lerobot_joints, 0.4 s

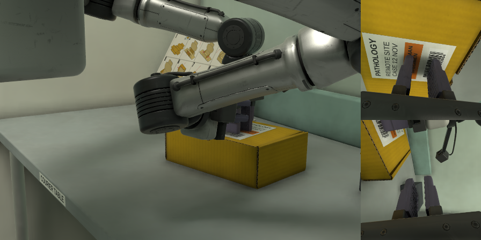R joints 76 10 -122 122 -14 -107 25, 433 23 153, 97 16 -18, 17 3 98, 14. L joints 79 31 -98 93 81 -77 -17, 530 130 91, -3 -1 -100, -99 -16 3, 26. Torso joints 357. Base. Camera -137 -636 336, 55 80 -23, 82 -57 0
{"right_j1.pos": 76.2, "right_j2.pos": 10.2, "right_j3.pos": -121.8, "right_j4.pos": 122.0, "right_j5.pos": -13.6, "right_j6.pos": -106.9, "right_j7.pos": 24.6, "right_grip.pos": 15, "left_j1.pos": 78.7, "left_j2.pos": 31.2, "left_j3.pos": -98.1, "left_j4.pos": 93.4, "left_j5.pos": 80.7, "left_j6.pos": -77.1, "left_j7.pos": -17.2, "left_grip.pos": 27, "t1.pos": 356.6, "forward.pos": 0.0, "left.pos": 0.0, "turn_left.pos": 0.0}

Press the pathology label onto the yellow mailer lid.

{"right_j1.pos": 76.2, "right_j2.pos": 10.2, "right_j3.pos": -121.8, "right_j4.pos": 122.0, "right_j5.pos": -13.5, "right_j6.pos": -106.9, "right_j7.pos": 24.6, "right_grip.pos": 15, "left_j1.pos": 79.2, "left_j2.pos": 31.9, "left_j3.pos": -97.7, "left_j4.pos": 95.9, "left_j5.pos": 80.9, "left_j6.pos": -78.1, "left_j7.pos": -15.6, "left_grip.pos": 28, "t1.pos": 356.4, "forward.pos": -0.1, "left.pos": -0.1, "turn_left.pos": 0.0}
